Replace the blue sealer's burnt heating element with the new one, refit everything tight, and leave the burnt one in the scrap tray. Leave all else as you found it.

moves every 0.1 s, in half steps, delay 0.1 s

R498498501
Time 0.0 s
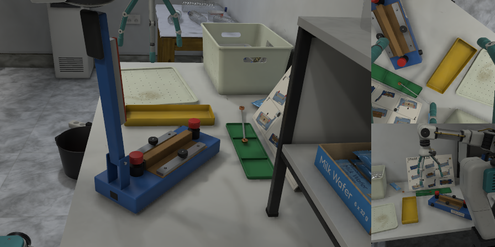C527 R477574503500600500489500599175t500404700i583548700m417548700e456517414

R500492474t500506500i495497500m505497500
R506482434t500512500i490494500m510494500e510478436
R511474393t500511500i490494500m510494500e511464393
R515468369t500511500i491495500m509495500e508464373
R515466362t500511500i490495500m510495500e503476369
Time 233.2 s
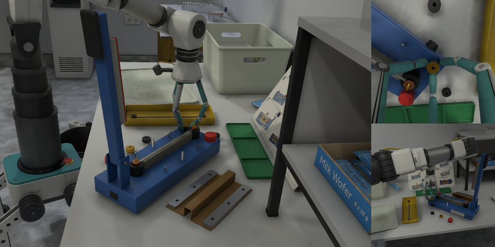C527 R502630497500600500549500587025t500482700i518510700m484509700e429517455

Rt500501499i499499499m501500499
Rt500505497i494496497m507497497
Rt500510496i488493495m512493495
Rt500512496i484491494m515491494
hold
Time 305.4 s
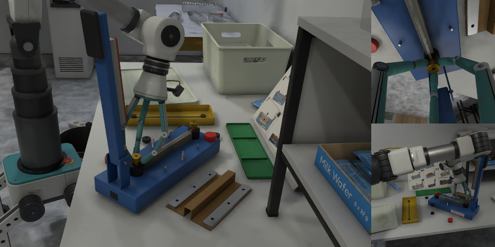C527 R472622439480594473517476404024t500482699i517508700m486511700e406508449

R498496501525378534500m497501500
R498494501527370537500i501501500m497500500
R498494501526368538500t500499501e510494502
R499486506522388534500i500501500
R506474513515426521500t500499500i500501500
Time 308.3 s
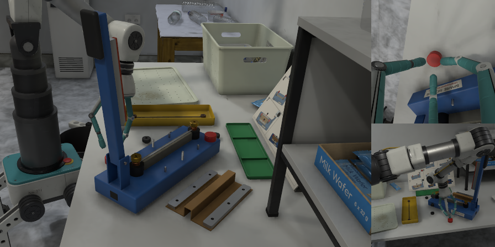C527 R453634470487597481598511486032t500477699i519511700m481512700e400504449

R492550496
R496546498
R498530501
hold
hold
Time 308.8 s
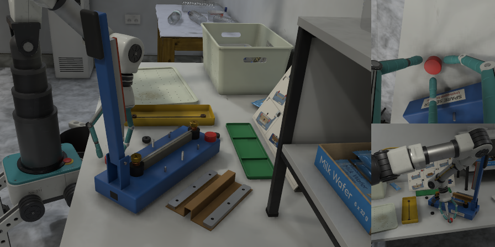C527 R452642469487597481598511486046t500471699i525515699m474515700e404506450

hold
Rt500502500i498499500m504498499
R496500498500500500500t500505500i497498500m505497499
Rm505497500
Rt500505500i497498500m504498500
Rt500505500i497498501m504498500
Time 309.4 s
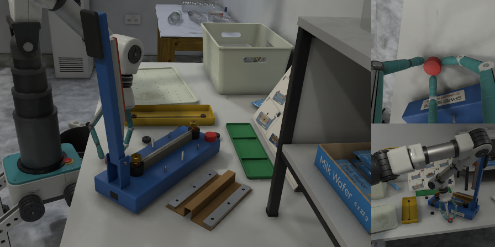C527 R452642469487597482599511486037t500475699i521513699m479512699e405506450

Rt500505500i497498501m504498500
Rt500501500i501500500m501500500
Rt500505498i494497498m506496498
Rt500509497i488493496m512492496
Rt500512496i484491495m516490494
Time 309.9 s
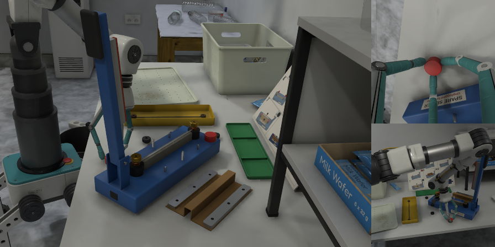C527 R452642469487597482599511486031t500478699i520512699m481511700e404506450

hold
Ri485491495
Rm514491495
hold
hold
R500472500e483496498
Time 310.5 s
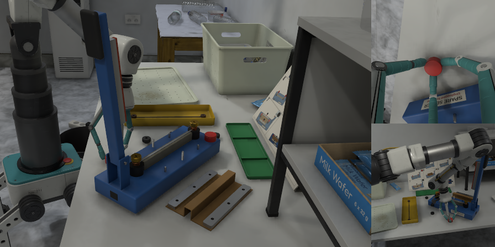C527 R452642469487597482599511486029t500480699i519511699m483510699e405506450

R503444495e468486498
R512408483e448474499
R522388470e442466501
R537384447e451470503
R551394426e467480504
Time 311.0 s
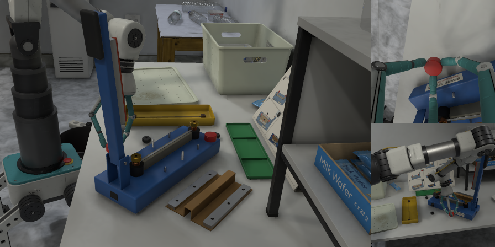C527 R454629466487597482599510486029t500480699i519511699m483510699e397502449

R564412407e491492502
R572432398e513504500
R577460392e534514498
R577484394e550524498
R555498422
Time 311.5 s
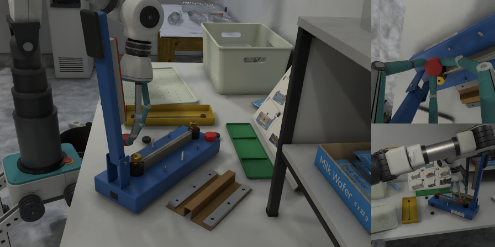C527 R467615447487598482598511486029t500480699i519511699m483510699e394500450

R532500456
R510498484
hold
hold
hold
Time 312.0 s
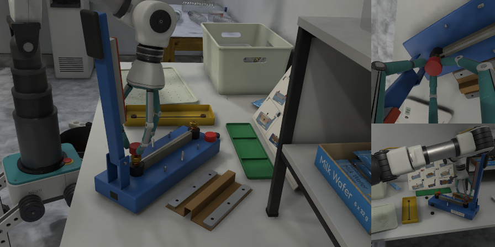C527 R473615439487597482598511486029t500480699i519511699m483510699e399502450

Ri485490495
hold
hold
R497498503
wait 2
R497504500
